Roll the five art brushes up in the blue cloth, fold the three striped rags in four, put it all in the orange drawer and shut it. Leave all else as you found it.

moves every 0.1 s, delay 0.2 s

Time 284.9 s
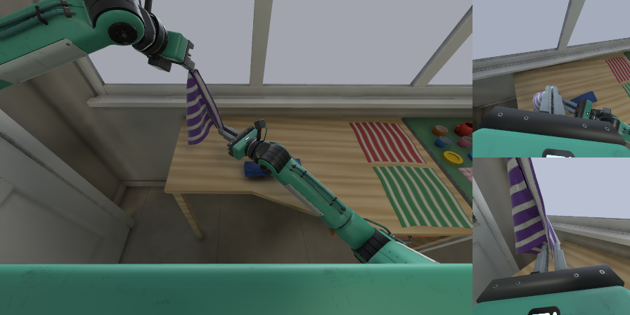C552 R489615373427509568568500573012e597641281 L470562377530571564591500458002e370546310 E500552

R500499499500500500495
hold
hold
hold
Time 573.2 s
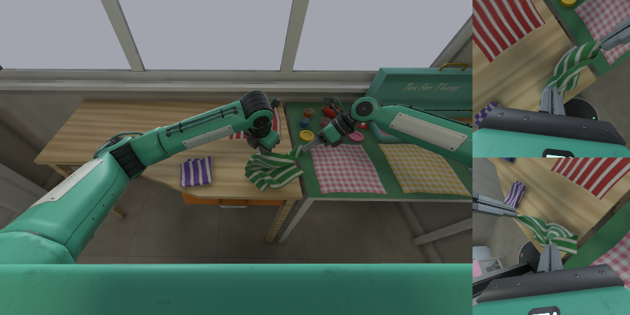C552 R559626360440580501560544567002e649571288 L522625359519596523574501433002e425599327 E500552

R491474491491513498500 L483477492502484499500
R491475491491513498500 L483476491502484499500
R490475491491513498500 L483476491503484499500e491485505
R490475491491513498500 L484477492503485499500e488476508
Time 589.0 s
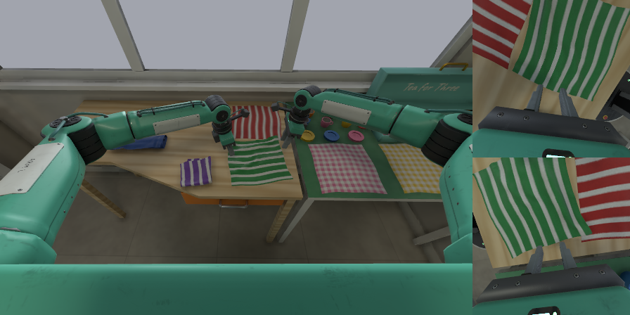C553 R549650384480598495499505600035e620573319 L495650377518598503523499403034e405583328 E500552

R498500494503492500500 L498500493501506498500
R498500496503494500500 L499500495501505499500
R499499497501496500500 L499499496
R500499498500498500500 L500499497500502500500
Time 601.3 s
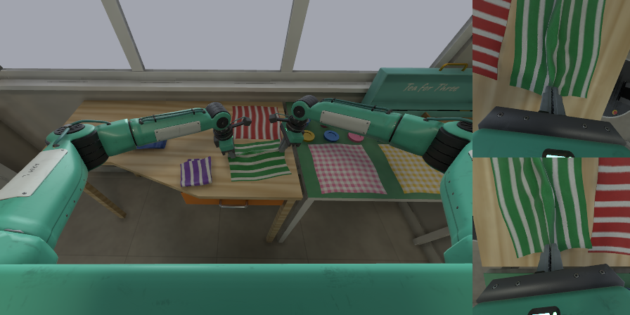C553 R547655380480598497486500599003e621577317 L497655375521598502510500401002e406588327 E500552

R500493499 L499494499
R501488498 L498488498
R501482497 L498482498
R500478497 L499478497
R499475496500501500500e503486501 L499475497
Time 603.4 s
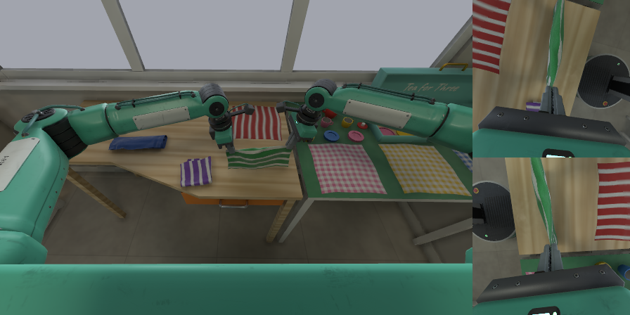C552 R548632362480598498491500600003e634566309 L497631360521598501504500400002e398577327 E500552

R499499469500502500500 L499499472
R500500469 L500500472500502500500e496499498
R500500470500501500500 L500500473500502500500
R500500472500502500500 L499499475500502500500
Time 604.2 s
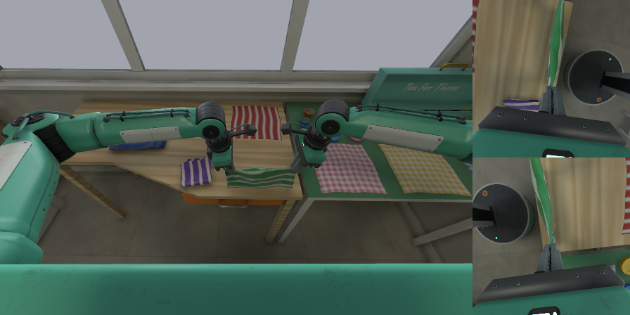C552 R548631338479598499496500600003e642566300 L497631338521598500500500400002e394578325 E500552

R499500485 L499500486
R500502488499500500500 L499501488
R500505490 L499504490
R500509492 L500509492
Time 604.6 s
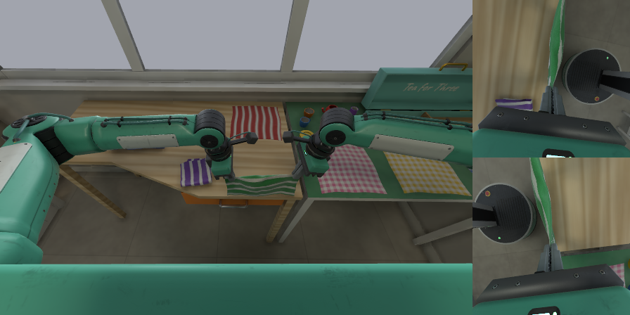C552 R548632333479598499496500600003e644566297 L497631333521598500499500400002e393579324 E500552

R499512492 L500512492
R499514493 L500515492
R499515493e498504501 L499515493
R500515494 L499515494
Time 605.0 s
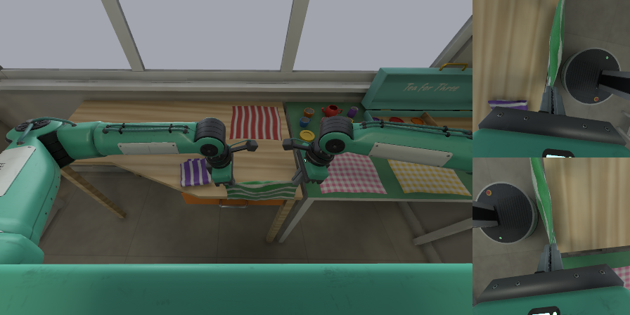C552 R548637330479598499496500600003e644568296 L497636330521598500499500400002e393582323 E500552

R500513495 L499513495
R500510496 L499511496
R499507497 L499506498
R499503498 L499503499
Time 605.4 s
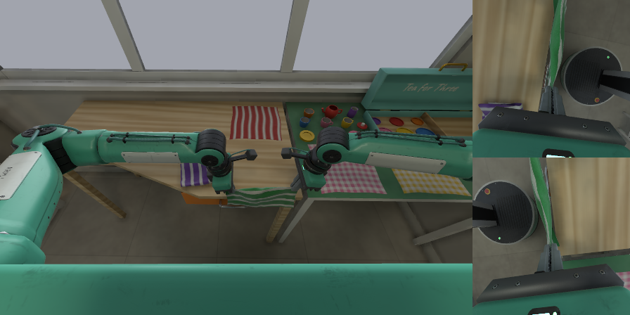C552 R548643328479598499497501600003e644570296 L497643328521598500499500400002e393585322 E500552

hold
hold
hold
hold
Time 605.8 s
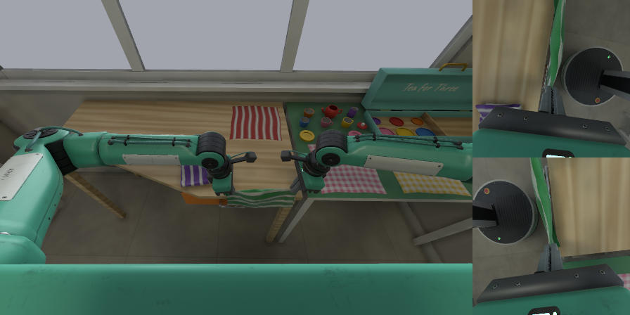C552 R548644328479598499497501600003e644571296 L497644328521598500500500400002e393586322 E500552

L500499499
hold
hold
hold
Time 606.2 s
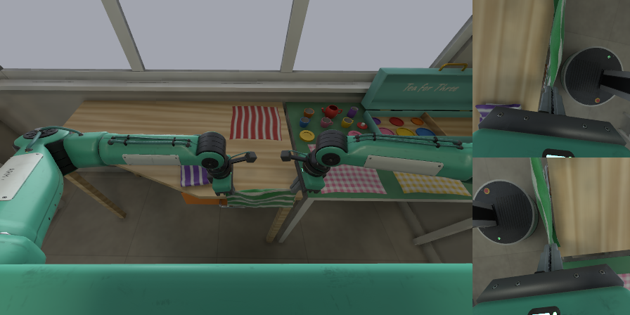C552 R548644328479598499497501600003e644571296 L497643328521598500500500400002e393586322 E500552

hold
hold
R500499495 L499499495
R500498491 L499498490
R499498487 L499498487
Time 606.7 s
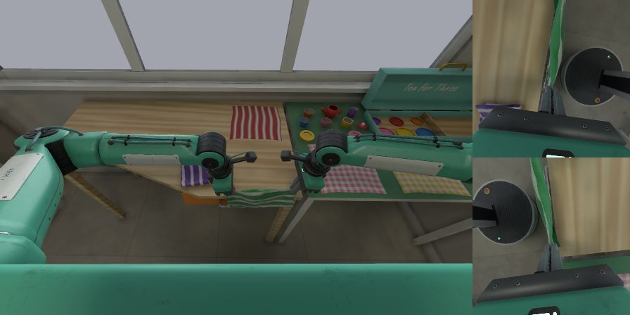C552 R548644328479598499497501600003e644571296 L497643328521598500500500400002e393586322 E500552

R499498486 L500498486
R499499486 L500498486
R500499487 L499498487
R500499489 L499499489
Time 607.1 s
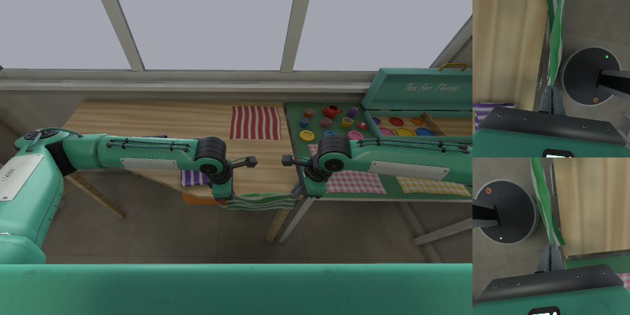C552 R548643322479598499497500600003e646571294 L497643322521598500500500400002e393587322 E500552

R499499492 L499500492
R499500497 L500501497
R499501502 L500501502
R499503505 L500503505e499498501
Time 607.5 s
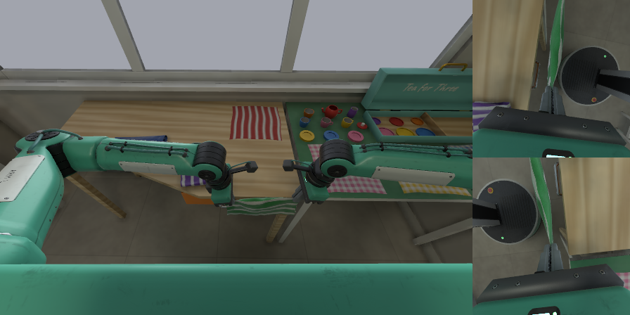C552 R548643320479598499497500600003e646571293 L497643320521598500500500400002e393587322 E500552

R499505507 L499505507e500498501
R500506508 L499506509
R500505508 L499506508
R500504507 L500504506
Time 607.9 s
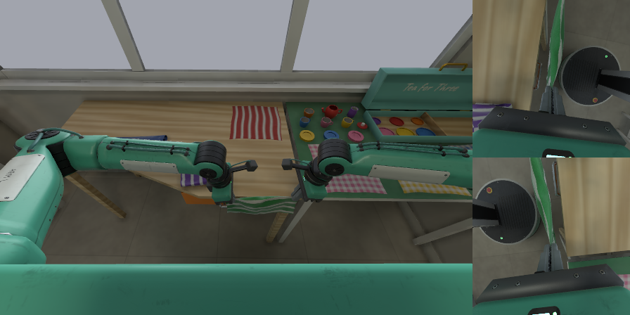C552 R548645323479598499497501600003e645572294 L497645323521598500499500400002e393587322 E500552

R499503505501500499500 L500503504
hold
hold
L499499499
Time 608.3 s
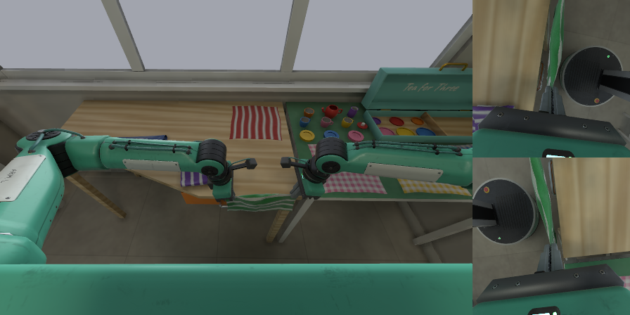C552 R548647325480598499497500600003e644573295 L497646325521598500499500400002e393587321 E500552

hold
hold
hold
hold
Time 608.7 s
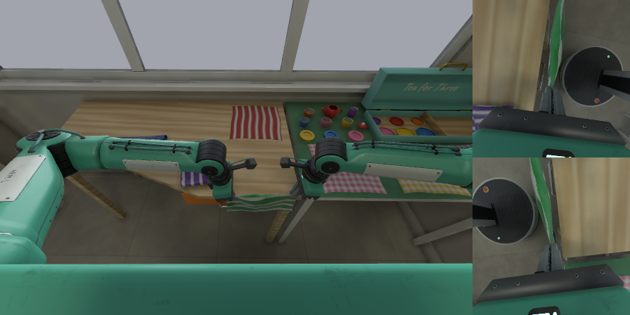C552 R548647325480598499497500600003e644573295 L497646325521598500499500400002e393587322 E500552

hold
hold
hold
hold
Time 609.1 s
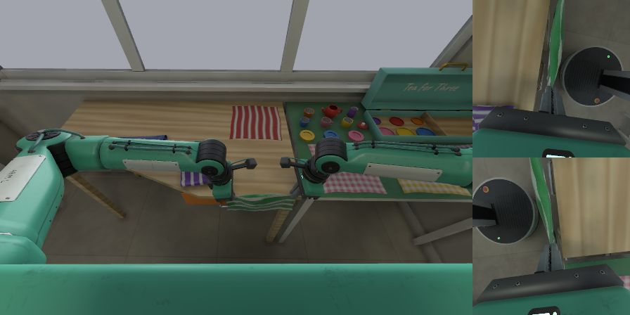C552 R548647325480598499497500600003e644573295 L497646325521598500500500400002e393587321 E500552

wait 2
R500499504499500500500 L499499504499501500500
R500499509498500500500 L498499509497501499500
R499499514497500500500e494498509 L498499514496501499500
R499500516496500500500e492498511 L499500516496500500500
R499500518495500500500e492497512 L500501518495500500500
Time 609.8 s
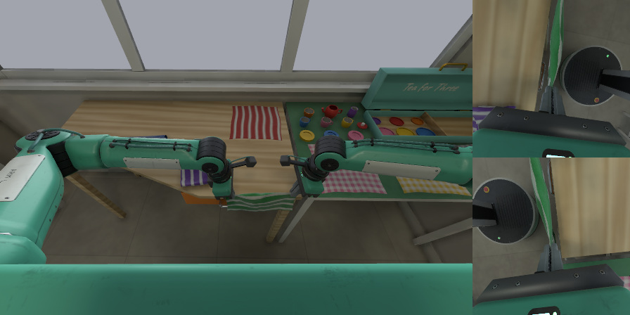C552 R548647328480598497496503600003e643572297 L497646328522597496498496400002e392587321 E500552

R499501519494500500500 L500501519495500500500
R499501518494500500500 L499501518495500500500
R499501515494500500500 L499501516494500500500
R500501513494500500500 L500502513494500500500
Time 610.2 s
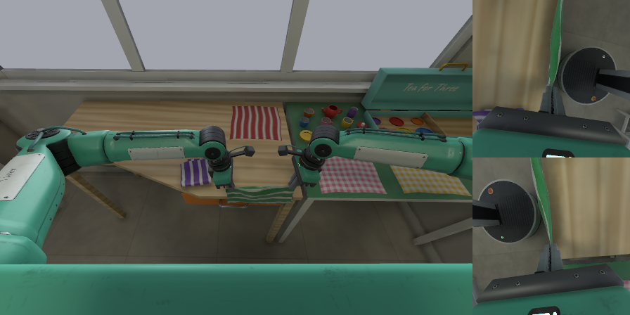C552 R548648336480597488496511599003e639572302 L497647336522597489499489401002e394586322 E500552

R500502512494501500500 L500503511494500500500
R500504511494501500500 L500505510493500500500
R499505510493500500500 L499506510492500500500
R500506509492500500500 L499507510492500500500
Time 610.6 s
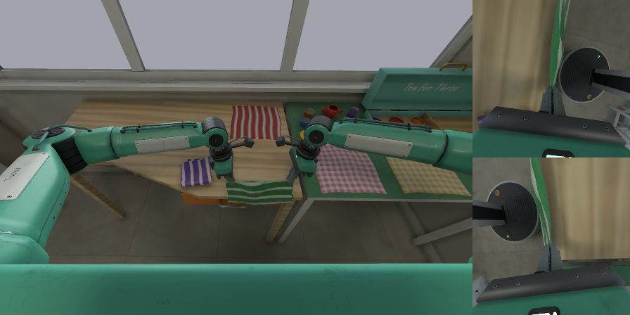C552 R548649342479596480497520598003e636573305 L497649341522595480499479402002e397587323 E500552

R500507508492500500500 L499507510493500500500
R500508508492500499500 L500507509493500500500
R499508508492500499500 L500508507492500500500
R499507507492500500500 L500508506492500500500
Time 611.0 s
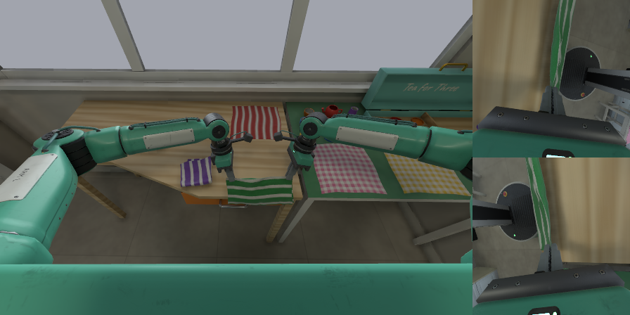C552 R548652346480593468497532595003e631576309 L497652346522593469498468405002e401590324 E500552

R499507507493500500500 L499507506492500500500
R500507506493500500500 L500506506493500500500
R500507505492500500500e485505511 L499507506493500500500
R500507506492500500500 L500507506492500500500
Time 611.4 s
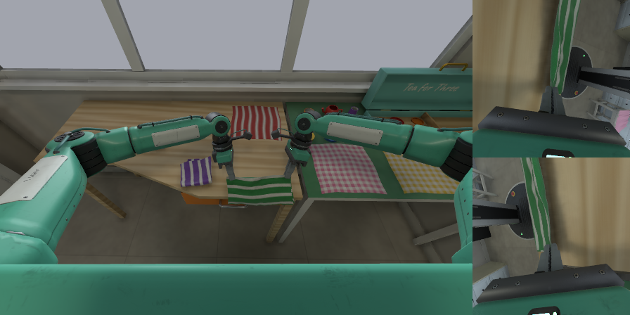C553 R548655349480589459497541591003e626579313 L497655348522589459498459409002e405593325 E500552

R499506506492500500500 L500507506491500501500
R499506505493500500500 L499507505492500500500
R500505504494500499500 L499506504493500500500e514503503
R499503503495500499500 L499504502495500500500
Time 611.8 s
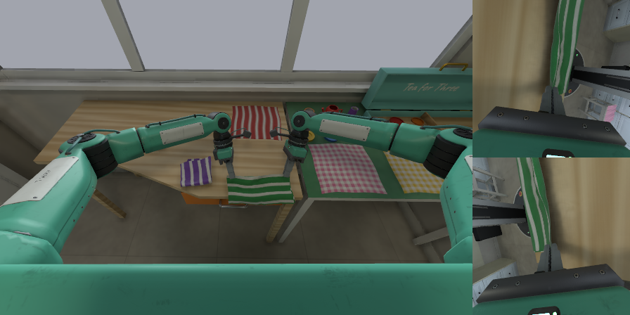C553 R548659351480583448496553585003e620581317 L497659351522582448498447415002e411595325 E500552

R499502501496500500500 L500502502497500500500
hold
hold
hold
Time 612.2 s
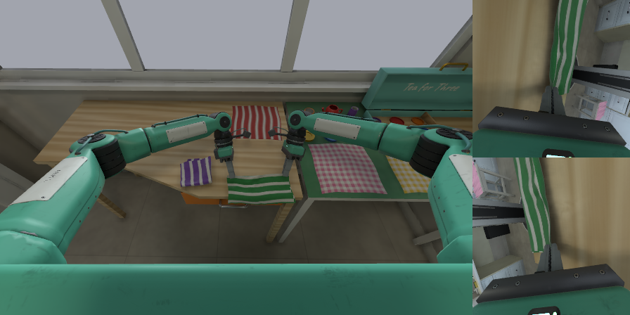C553 R548660352480580443497558582003e617583318 L497660352522579443498442418002e414596326 E500552

R500499500500500500505 L499499499500500500510
L499499499500500500506
R499499499500500500509 L500499499500500500506
L500499499
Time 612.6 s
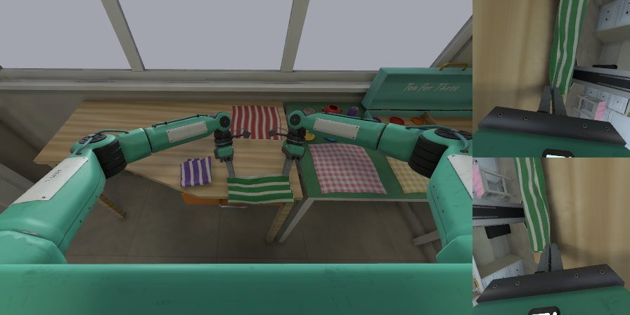C553 R548660353480580443496558582005e617583319 L497660352522579443498442418008e414596326 E500552

R500499499
hold
R500499499500500500505 L499499499500500500506
R499499499
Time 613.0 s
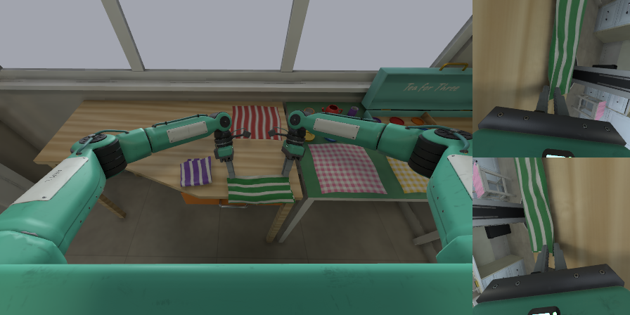C553 R548660353480580443496558582017e617583319 L497660352522579443498442418017e414596326 E500552

hold
hold
R500498500500500500503 L499499500
R500497501 L499497501
R501495503 L499495503500500500504
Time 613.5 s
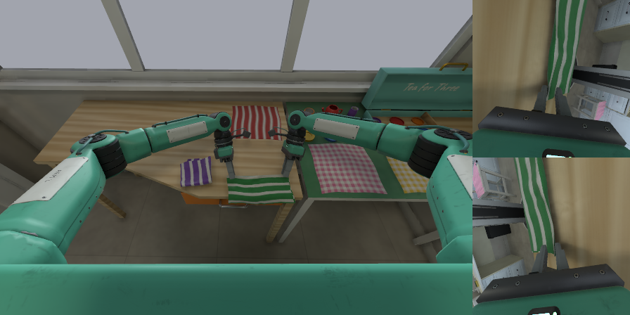C553 R548660353480580443496558582020e617583319 L496660352522579443498442418017e414596326 E500552

R501493504 L498493504
R502491506501500500504 L497492505
R502490506 L496490506
R502490505 L497490505500500500505
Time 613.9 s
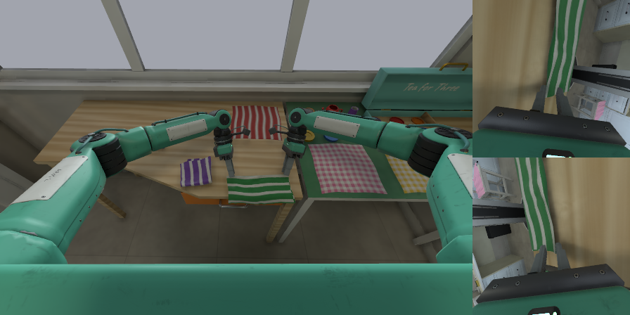C553 R549658355480580443496557582024e616582319 L496658354522579443498442418021e414594327 E500552

R501490504 L498491504
R501490502500500499503 L499491503501500500500
R501490499501500499500 L500491502503501500500
R501490497503501500500 L500492501505502499500
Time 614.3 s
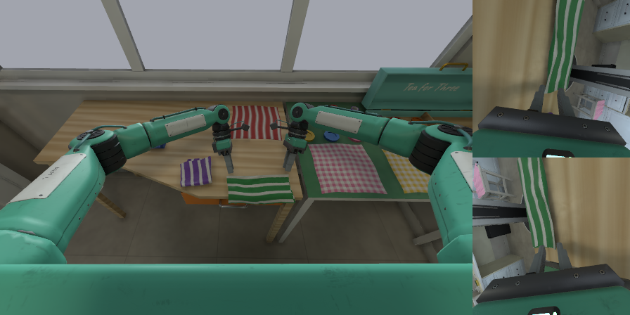C553 R550654357480580443497557582027e616580319 L495654357522580444498443418026e414593327 E500552

R501489496505501500500e509491496 L501492500507503499500
R501488495507500500500e510489496 L501492500509505498503
R500487494508500499500 L502491500512506498500
R500488493510500499503 L503491500514506498500
